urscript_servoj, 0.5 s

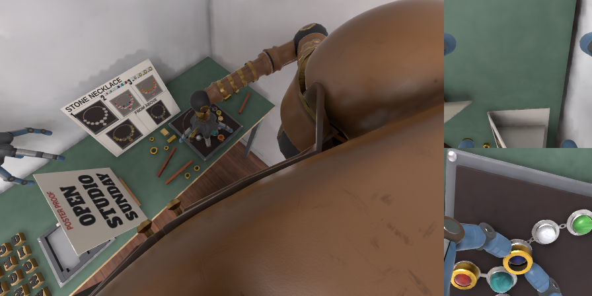R joints 60 77 -122 129 58 -74 102, 453 -221 33, 1 0 -100, 91 -42 1, 29, tips 0 -24 162, 132 0 168, 0 25 163, -133 0 168. L joints 60 72 -84 83 82 -88 -111, 737 418 167, 2 -20 -98, 68 72 -13, 190, tips 0 105 179, 105 0 179, 0 -105 179, -105 0 179. Torso joints 451. Base. Camera 84 -35 812, 31 -25 -92, -61 -79 0
servoj([1.0492, 1.3448, -2.1365, 2.2553, 1.0102, -1.3002, 1.7873]) # right
rq_move(217) # right
set_thumb([0.000, -0.024, 0.162]) # right
set_index([0.132, 0.000, 0.168]) # right
set_middle([0.000, 0.025, 0.163]) # right
set_ring([-0.133, 0.000, 0.168]) # right
servoj([1.0515, 1.2592, -1.4705, 1.4566, 1.4299, -1.5300, -1.9391]) # left
rq_move(7) # left
set_thumb([0.000, 0.105, 0.179]) # left
set_index([0.105, 0.000, 0.179]) # left
set_middle([0.000, -0.105, 0.179]) # left
set_ring([-0.105, 0.000, 0.179]) # left
set_torso([0.451])
set_base([0.000, 0.000, 0.0000])

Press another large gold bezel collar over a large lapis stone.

servoj([1.0489, 1.3352, -2.1461, 2.2449, 0.9989, -1.2953, 1.7851]) # right
rq_move(219) # right
set_thumb([0.000, -0.023, 0.162]) # right
set_index([0.136, 0.000, 0.166]) # right
set_middle([0.000, 0.024, 0.162]) # right
set_ring([-0.134, 0.000, 0.166]) # right
set_base([0.000, 0.000, 0.0003])
